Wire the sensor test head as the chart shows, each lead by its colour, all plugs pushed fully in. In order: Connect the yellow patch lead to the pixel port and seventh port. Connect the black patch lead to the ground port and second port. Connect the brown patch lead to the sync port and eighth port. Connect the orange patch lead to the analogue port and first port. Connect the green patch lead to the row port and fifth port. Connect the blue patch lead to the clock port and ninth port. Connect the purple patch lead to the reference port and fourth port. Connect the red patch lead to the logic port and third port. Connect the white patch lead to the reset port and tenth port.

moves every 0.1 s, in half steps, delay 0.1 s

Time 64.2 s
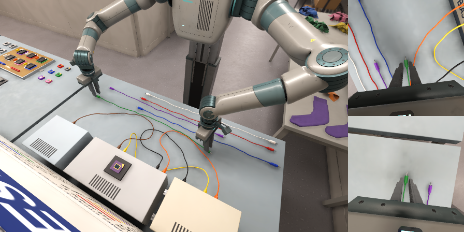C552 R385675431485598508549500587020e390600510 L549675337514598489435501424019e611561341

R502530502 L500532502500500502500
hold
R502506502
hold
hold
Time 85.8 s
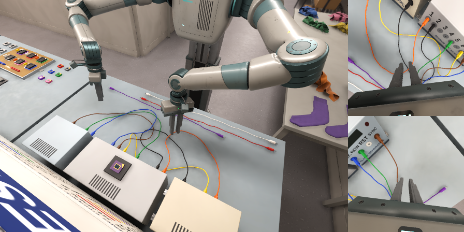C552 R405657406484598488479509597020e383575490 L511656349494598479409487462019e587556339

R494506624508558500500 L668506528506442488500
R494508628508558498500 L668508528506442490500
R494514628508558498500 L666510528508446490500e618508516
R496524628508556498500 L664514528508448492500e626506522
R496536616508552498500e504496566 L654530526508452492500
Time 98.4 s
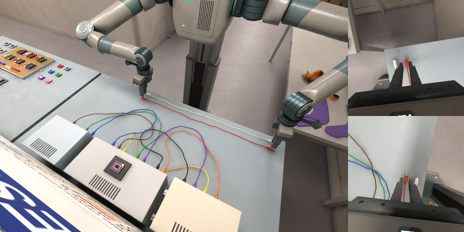C552 R460669426484598508544500590020e396595462 L628669340515598492454500411019e680559383

R500536504 L498534502500498500500
R500550504 L498548500e480514476
R500552504 L498550500e480522478
R500544504 L500542500
R502532504 L500532502
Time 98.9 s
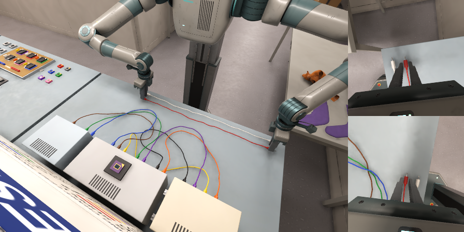C552 R460677427484598508544500590020e397599463 L628677339515598492454500411019e678561380

R502518504
hold
hold
hold
hold
R498500502500502500481 L498500502500500500481
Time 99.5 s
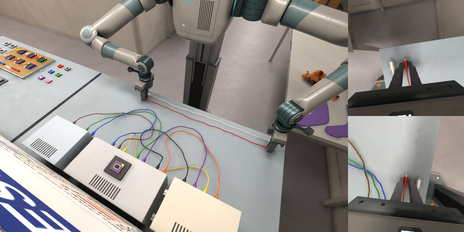C552 R460680427484598508544500590020e398601464 L628680340515598492454500411019e677562379

hold
hold
hold
R500486498498498500500 L496488502500502500500
R502464492498494500500 L492470498500506500500
R506434476498484500500 L482442490500514500500
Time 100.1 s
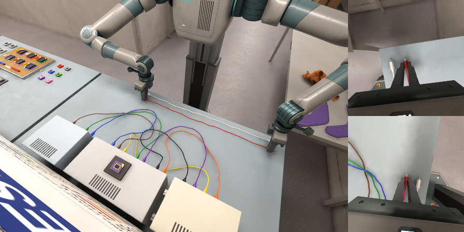C552 R460680427484598508545500590013e398601464 L628680339515599492454500411012e677562379

R512408456498472500500 L472416480500526500500
R522400428498460500500 L454406466500540500500
R530412398496452502500 L434410450500552500500
R536436374496444502500 L414428436500558500500
R540460358494440502500e546452398 L404450426500562500500e442488434
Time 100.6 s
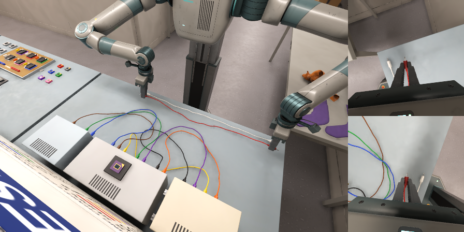C552 R463664416483599503526502597013e399592453 L621666334513599489437500422012e677560380

R540478352494438500500 L398468424500564500500e430490426
R542486350492436498500 L398480424498564500500e424492426
R542490350492434498500 L400486426498564500500e426494432
R544490350492432498500 L402488428498564500500e422494434
R544490350492432498500 L402490426498564500500
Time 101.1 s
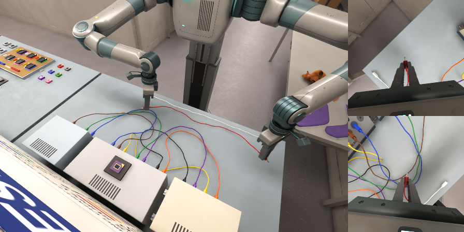C552 R471659386484598492483505598013e409584434 L602659318508599485410500456012e665558366

R544490348492432498500 L400490426500564500500
R542490348492434496500 L398490424500564500500
R542492348492434496500 L396488424498566502500
R542492348492436496500 L394490422498564502500
R542492348492440496500 L392490418498564502500
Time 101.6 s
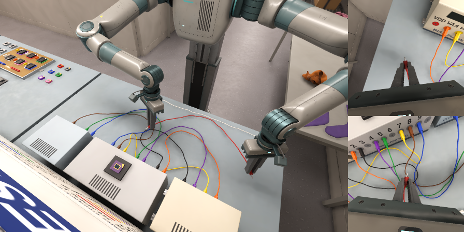C552 R480658355492598483440509580013e421578420 L582658303500599484400500500012e649557354

R534498350494444494500 L398500416498560500500e390512450
R518514356494450494500 L408516414498554500500e386522454
R500526376494460496500 L426528422498542500500e396526464
R486536406494472498500 L448532434498528500500
R480532440 L468526456
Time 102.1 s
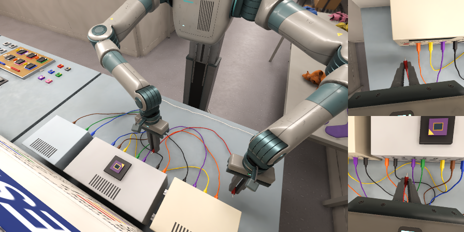C552 R487659325503598480415513551013e438578409 L562659285493599485408500540012e628559345

R484522472
R490510490498498500500 L494504494
R496502500
hold
hold
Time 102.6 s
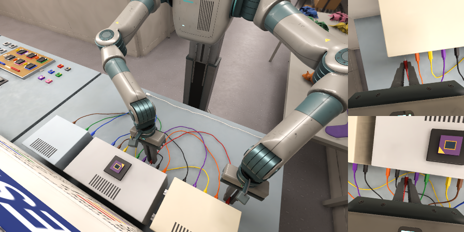C552 R484663317504597478412514545013e443580407 L558663279492598485411500545012e621562343

hold
hold
R498496500 L498496498
R496496496 L496496492
R492496490 L492496488
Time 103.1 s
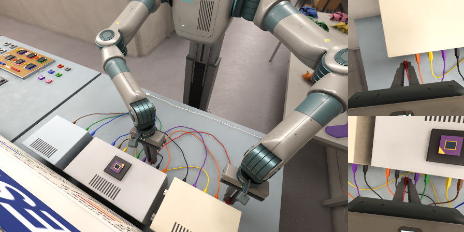C552 R484663316504597478412514545013e444580407 L558663279492599485411500545012e621563343

R490498484 L490496484
R488498480498502500500 L486496480498500502500
R486498478 L484496476
R482498472 L482498470
R480500468498500502500 L482498468498500500500
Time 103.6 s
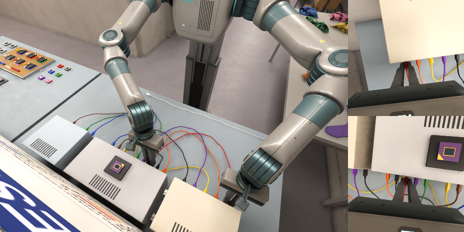C552 R483663313505597478412514545013e447580406 L556663275492599485411499545012e618564342

R482500472 L484498472
R484500474
hold
hold
hold
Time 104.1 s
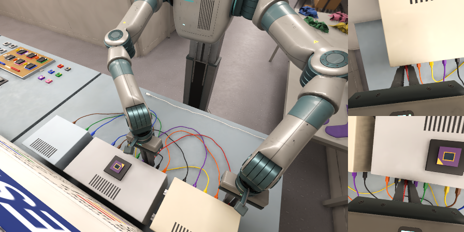C552 R482663312505598480412513545013e452580404 L556663274493599486411500545012e613565342

R494500492 L494500492
R498500502494500502510 L498500500494500502510
R500500504494500502507 L500500502494500502507
R500500506496500500500 L500498502496500502500
hold
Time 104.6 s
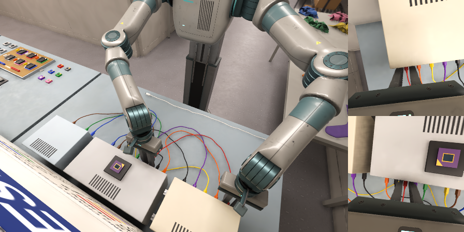C552 R481664311504598478412514545020e449580404 L555663273492599485411500545019e614565342

R502490510 L502492510
R502470518500504500500 L506476516498498500500
R502452534500508500500 L512456524500494500500
R498444568500520502500 L532446544500482500500
R490452604502530502500 L552448564500472500500
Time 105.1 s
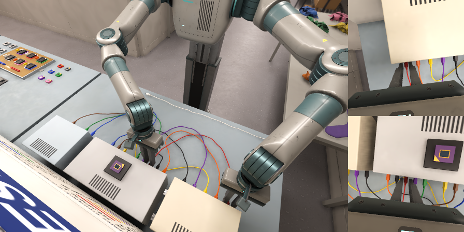C552 R482659314503597477413514547020e445578406 L557659276492598484410500544019e618562342

R484470636502542502500 L578466584500460500500
R480486656504550502500 L594482596500450500500e602474536
R478500666506556502500 L604498602500444500500
R478506670506560502500 L608504606502440500500
R476508670506564504500 L608506606502436500500
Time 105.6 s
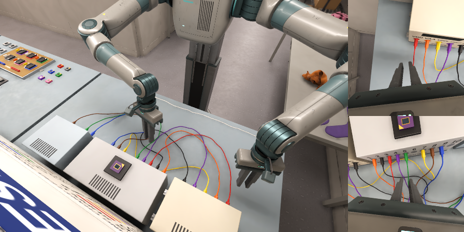C552 R479655342495598479431512572020e426574416 L573655293497598482401500514019e638556349

R474510672508566504500 L608506606502434500500
R474508672508566502500 L608506606502432500500
R474508672508568502500 L608506604502432500500e586506562
R474508670508568500500e456538560 L608506604502432500500e584504566
R476508670508568500500 L608506604502432500500e580504570
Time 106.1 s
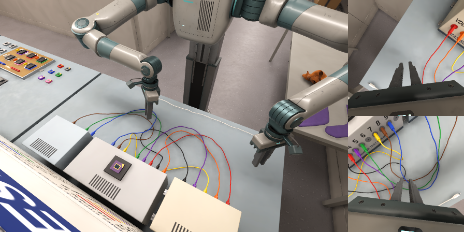C552 R474656376485598487470508595020e413578428 L596656313505598483405500468019e659556362

R476508670508568500500 L608506604500434500500
R476508672508566500500 L608506604500434500500
R476510672508564500500 L608512606500436500500
R476514670508560500500 L608516604502438500500
R476530662508556498500 L600530598502444498500
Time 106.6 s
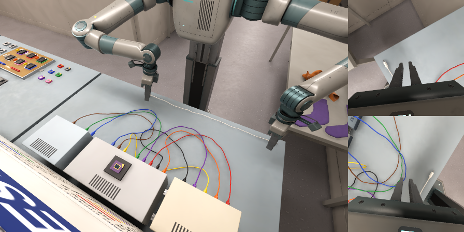C552 R469658409483598498515504599020e404586442 L618658334512598487430499429019e677558379

R478546650508552498500 L590544588502450498500
R484558622506540498500 L570554570502462498500
R488558590504530500500 L550552552500472500500
R494542554 L530536530
L514518516
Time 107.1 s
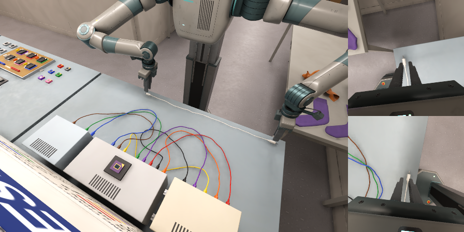C552 R466667435485599507544501590020e398596460 L633668349515599492454500411019e686559392

R500508512
L500500504
hold
hold
R498518502 L498516502
R500536502 L498536502
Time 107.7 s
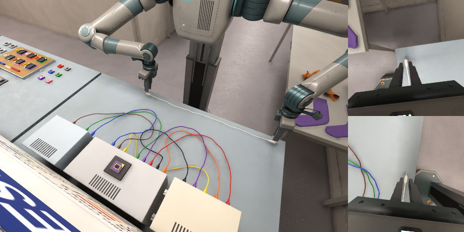C552 R466669437484598508546500589020e397598463 L634669350515599492455500411019e687559393

R500552502 L500550502
R500554500 L498550502500502500500
R500544500 L500542502
R500532502500498500500 L498530502
R500518504
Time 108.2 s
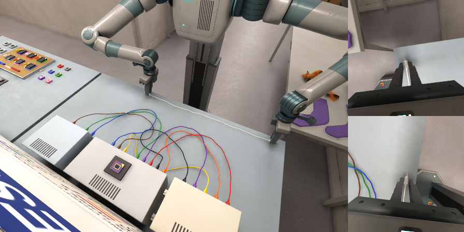C552 R466678436484598508546500589020e399602464 L634678350515599492455500411019e684560388

L498506502
hold
hold
R500500502500500500481 L498498502500500500481
hold
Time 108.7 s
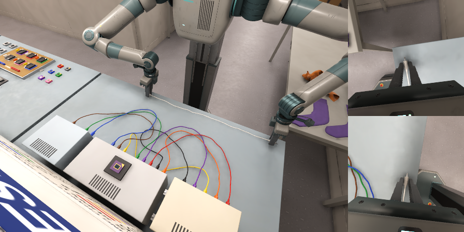C552 R466680436484598508545500589020e399604465 L634680350515598492454500411019e683561387

hold
hold
R498498502 L498494504
R498488500 L492474504500502500500
R494474498500498500500 L482446502498506500500
R490458494500492500500 L456414502496514502500
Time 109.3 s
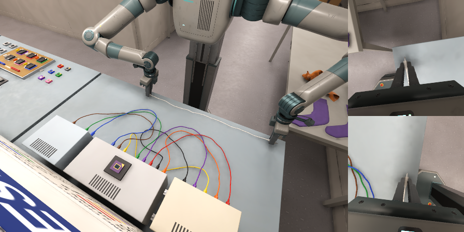C552 R466680436484598508545500589013e399603465 L634679350515599492454500411012e683561387

R486446492500486500500e482458486 L428394502496520502500
R478436484500480500500 L392404506494526502500
R470430476500474500500 L364426506494528504500
R458432464500468500500 L344456504494532504500
R448438456500466500500 L334476504494534506500e406506386
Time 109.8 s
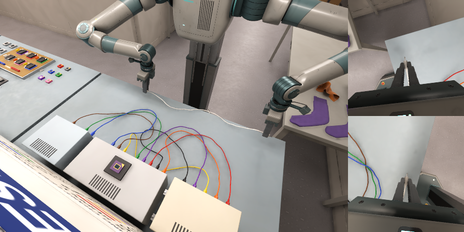C552 R462668433483598506534500594013e396595462 L615661350512598486441496419012e682560386

R440450448500464500500 L330488506494536506500
R434464444500462500500 L328492506494536508500
R430476442500460500500 L328492508494538508500
R428486440500458500500 L328494508494538510500
R428490440498458500500 L328494508494540510500e364512412
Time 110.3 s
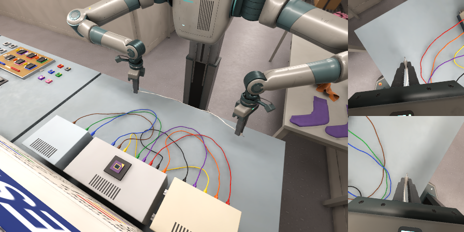C552 R449660421483598502508499600013e391583465 L581659350504598480423490437012e660562363

R428492438498456500500 L328494506494540510500
R430494440498456500500 L328494506494540510500
R430494440498456500500e488464514 L328494506496540510500
R430494440498456500500 L328494506496542512500
R430492440498456502500 L330492506496542512500e364506462
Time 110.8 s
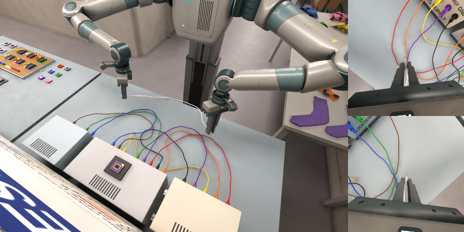C552 R435659409483599496478500597013e387575469 L546658351492597478409483461012e632565347

R432492440500456502500 L330494508496542512500e368500468
R432492440500456502500 L330492506498542512500
R432492440500456500500 L330494506498540512500
R430492438498458500500 L330492506498540512500
R430492438498458500500 L330494506498540512500
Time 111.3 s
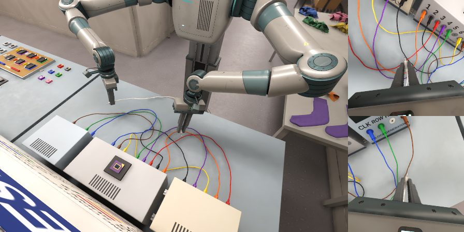C552 R421658396485599492449500586013e386570470 L511658352478596480404476489012e605565340

R430492438498458500500 L330494506500540512500e378504502
R430492438498458502500 L330494506500538512500e376500508
R430492436498460502500 L330492506502538512500e376502514
R430494436498460502500 L332492506502536510500
R432498436500462500500 L332492504502536510500
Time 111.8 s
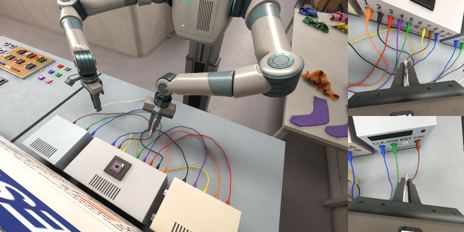C552 R406657383488598487426500568013e386568469 L476657353467594489406469516012e579566341

R438504434500464502500 L332492504502534510500
R446512434500468502500 L332496502502532510500
R456522440498474502500 L344508488502528510500
R468526448498480500500 L360520470502526510500
R476524460 L398532456500518508500
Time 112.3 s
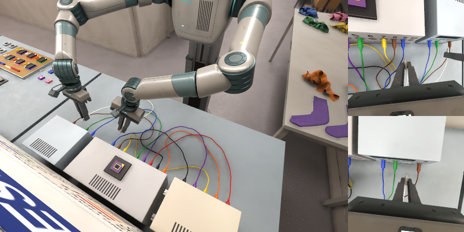C552 R394660370492599485413500549013e388569462 L442657352461592499414464536012e553570348

R484518468 L434536450500512506500
R492510480 L470528462
hold
R502500498500500502500
L504498498
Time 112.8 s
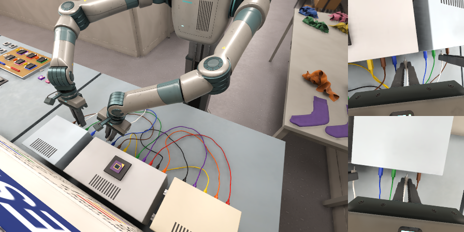C552 R391663364492598484411500546013e391571457 L430663345458591502418461542012e540578356

hold
hold
hold
L504498500
R506496500 L508498500
R508494500
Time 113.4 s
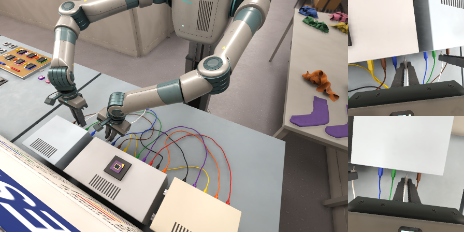C552 R391663364492598484411500546013e391572457 L430663344458591502418461542012e540578356

L508498500
hold
hold
hold
R500498496 L500498496
R498498492500498500500 L498498492
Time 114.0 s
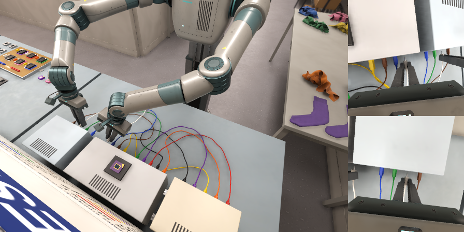C552 R391663364492598484411500546013e391571457 L431663344458591502418461542012e541578356

R496498486 L496498488
R494498484 L494498484
R490498480 L492496478
R490498476 L490496474
R488498470 L486498468
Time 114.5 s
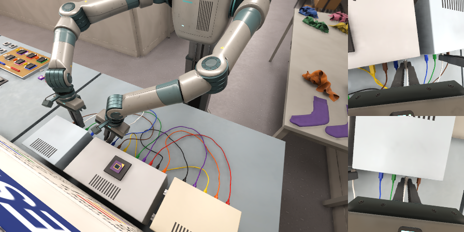C552 R390663361492599485411500545013e392572454 L429663342458591503418461542012e539579358

R486498468 L486498466
R488498472
L488500472
hold
hold
